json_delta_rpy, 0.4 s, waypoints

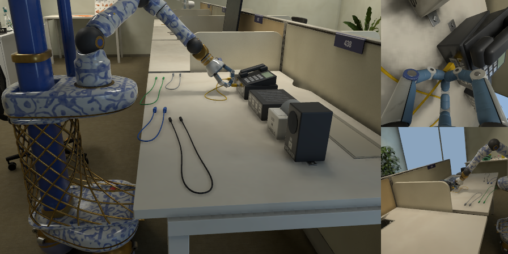R 661 163 786, 67 -20 -71, 29 -82 50, 0, tips 0 -8 134, 5 4 131, -8 7 133. Base. Camera 330 -1369 1195, 8 92 -37, 100 -9 0

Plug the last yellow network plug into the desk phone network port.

{"arm": {"position": {"x": 12.8, "y": -0.7, "z": 0.3}, "grip": 0.20, "thumb": {"thumb_x": 0.0, "thumb_y": 26.0, "thumb_z": -27.1}, "index": {"index_x": -26.2, "index_y": -16.1, "index_z": -34.2}, "middle": {"middle_x": 30.0, "middle_y": -19.0, "middle_z": -39.0}}, "base": {"forward": -0.1, "left": 0.0, "turn_left": 0.0}}
